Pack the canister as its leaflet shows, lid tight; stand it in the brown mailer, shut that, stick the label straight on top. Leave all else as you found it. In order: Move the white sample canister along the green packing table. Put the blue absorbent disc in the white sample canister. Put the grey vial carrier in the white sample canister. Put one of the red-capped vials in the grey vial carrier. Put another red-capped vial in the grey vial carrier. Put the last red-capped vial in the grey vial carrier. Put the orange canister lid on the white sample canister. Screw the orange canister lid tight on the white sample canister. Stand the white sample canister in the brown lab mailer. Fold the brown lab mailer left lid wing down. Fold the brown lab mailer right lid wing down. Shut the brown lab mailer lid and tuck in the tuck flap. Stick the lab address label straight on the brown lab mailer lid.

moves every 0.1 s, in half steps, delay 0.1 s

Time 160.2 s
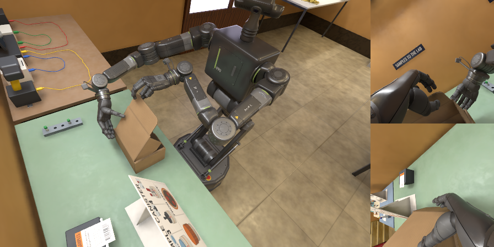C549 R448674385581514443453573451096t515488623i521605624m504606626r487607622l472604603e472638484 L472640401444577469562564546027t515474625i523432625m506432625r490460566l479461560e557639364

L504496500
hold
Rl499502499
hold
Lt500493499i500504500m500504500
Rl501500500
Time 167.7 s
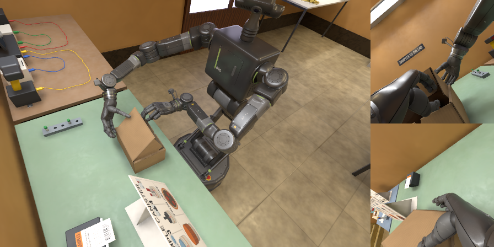C549 R451675388578520440441556442096t515488623i521605624m504606626r488607622l476594606e472643497 L478679406434564461552576539026t515474624i524433625m506433625r490459566l478461559e570664371

R510506506489500514500l497509497e502508523 L506518504506500493500i500499500m500499500
R510504506489500514500l498507497e501508522 L506520504503500496500
R509502505493500512500 L505518502m501498500
Rt495500500l500501499
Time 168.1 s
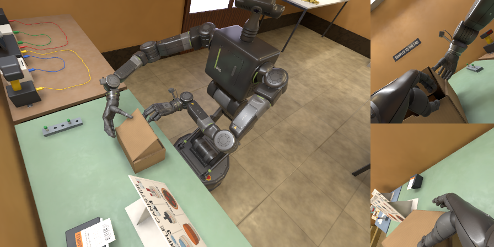C549 R452676389575523438436545438096t517488623i521605624m504606626r488607622l472603603e472645501 L479683408438570464556571542026t515474624i524433625m506434625r490459566l478461559e571666372

hold
R502500499498500501500t495499499 Lm500498501
Lm500497501
Rt495499499
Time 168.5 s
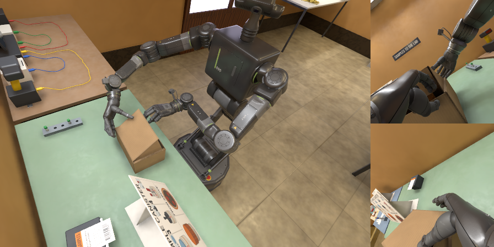C549 R453677389575524438434542437096t516488623i521605624m504606626r488607622l473601604e472645502 L480684408439570464556571543026t515474624i524432625m507434625r490459566l478461559e572666372

R505500502 Lm500497501
R508502503494500507500
R511506506488500517500t494499500
R515510508484500523500l499503498 L504496500m500496501
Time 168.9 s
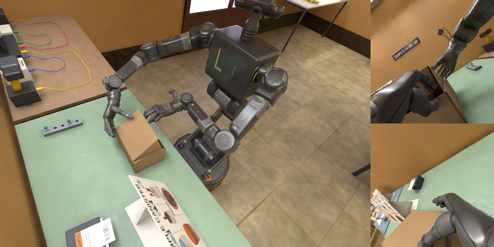C549 R453677389574524437434541437096t517488623i521605624m504606626r488607622l473601604e472646503 L480685408439571464557571543026t515474624i524432625m506434625r490459566l478461559e572666372

R515512508484500523500 L507496501
R514512507483498521500t491500499 L508494503m500494501e496496497
R512514503483498521500t490500499 L511494504e497496499
R511516504484500523500t489499499l499502499 L519490511m500493502e498500501
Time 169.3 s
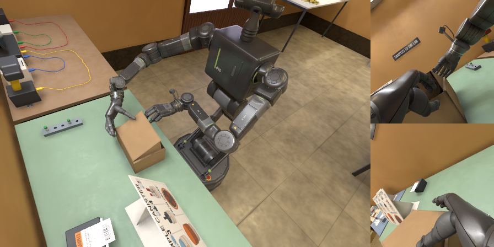C549 R454678391571527435430525434096t519488623i521605624m504606626r488607622l473601604e475651507 L481685409439571465557570543025t515474624i524432625m506435625r490459566l478461559e572666372

R511516504483500526500t487500499l499503498 L529486519e503504505
R511518504483500526500t486501499 L543478531m500492502e503508507
R508514503482500524500t488500499 L554472539e503510512
R505512502482502522500l499502499 L560462543m500502499e504518518
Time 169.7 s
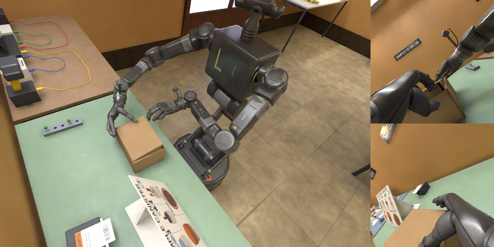C549 R456681391567530432428507432096t512487623i521605624m504606626r488607622l473602604e478657508 L486683412439570464556571543028t515474624i524432625m506429626r490459566l478461559e572667373

R505510502483502521500t495501500 L554452539m500504499e510528526
R505508502489500514500t497501500l499503498 L540446530m500504499e514530529
R503502501493500508500t499501501 L528452518e511526528
R502502499497500504500t499501501 L515468508m500501500e506516517
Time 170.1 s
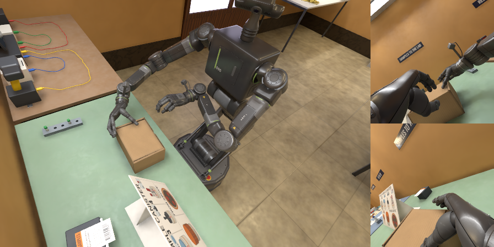C549 R456684392563532429427492432096t510487622i521605624m504606626r487607622l472603603e483663509 L496674420439570465557571542027t515474624i524432625m506431625r490459566l478461559e574672377

R501500497t499501501 L507486501
R499484498t499501501
R492464502
R482438513t502501501
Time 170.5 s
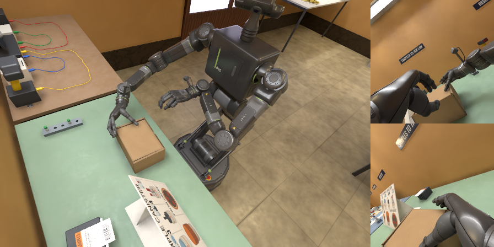C549 R456683392563532429427490432096t511488623i521605624m504606626r487607622l473601604e483663509 L498671421439571464557571543027t515474624i524432625m506432625r490459566l478461559e575674379

R473424526t503500501
R469422537t503499500
R470434540t502499500
R482458528
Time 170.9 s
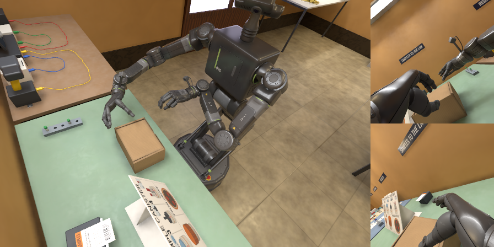C549 R451671396562532428427490432096t514488623i521605624m504606626r487607622l473601604e479657513 L498671421439570464556571542027t515474624i524432625m506432625r490459566l478461559e575674379

hold
hold
hold
hold
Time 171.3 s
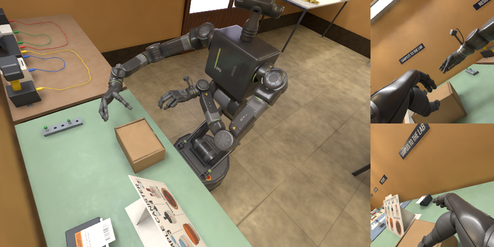C549 R448666400562532429427490432096t515488623i521605624m504606626r487607622l473601604e477654516 L498671421439570464556571542027t515474624i524432625m506432625r490459566l478461559e575674379

hold
R502498499
hold
R502498499
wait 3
Rr500491501l499502499
Ri501501500m501500500r500461496l501482505
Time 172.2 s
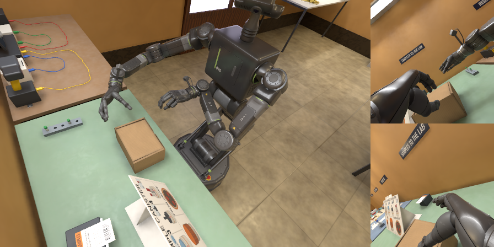C549 R448666400562532429427490432096t515488623i521605624m504606626r487607622l473601604e478654516 L498671421439570464556571542027t515474624i524432625m506432625r490459566l478461559e575674379

Ri502501500m502500500r502437470l505451497
Rr502446450l507438471
Rr502472454l504458453
Rr501494474l502485460
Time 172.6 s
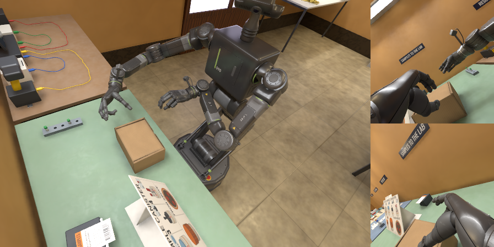C549 R448666400562532429427490432096t515488623i523606624m506606626r489541585l478543591e478654516 L498671421439570464556571542027t515474624i524432625m506432625r490459566l478461559e575674379

Rr501499492l501499483
Rl500501495
R501492497496506506500t500505501i500492501m501494499r500501496l500501497e499496507 L506496489505504497500t500495500i500505500m500505500
R498484496491516513500t500511501i500486501m501489499 L510492469514512493500
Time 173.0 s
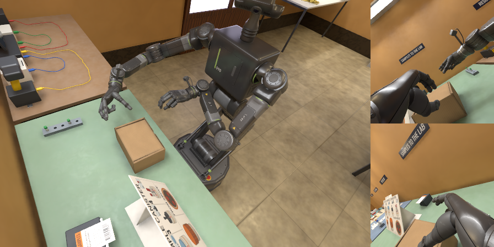C549 R448666400562532428427490432096t515488623i523606624m506606626r490539570l479538562e478654516 L498671421439571465557571543027t515474624i524433625m506432625r490459566l478461559e575674379

R496476495487522519500t500511501i500486501m500488500 L515488451519518489500t500495500i500505500m500505500
R495476494485526525500t500512500i500488500m500487500 L518486445523522487500t500496500i500505500m500505500
R495478494487526528500t500512500i500488500m500487501 L519486447523522487500t500496500i500505500m500505500
R495480494489524529500t500512500i500489500m500488500 L517488448524522486500t500496500i500505500m500505500e562460424
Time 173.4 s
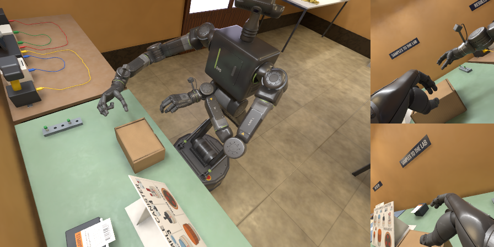C549 R446662398546533417421473446073t515502624i523588626m506591625r490540566l478539560e479655519 L500669413441579482567560544014t515468624i524439625m506439626r490459566l478461559e583671369

R497482493492522530500t500513500i500488500m500488500 L515488447523522487500t500496500i500505500m500505500e563452426
R498488490495520531500t500511500i500488500m500488500 L516488444524522489500t500496500i500505500m500505500e570444427
R499492489500518533500t500510500i500488500m500488500 L516488446524522486500t500495500i500505500m500506500
R499494489503516534500t500509500i500495500m500489500 L516488446524522486500t500495500i500505500m500505500
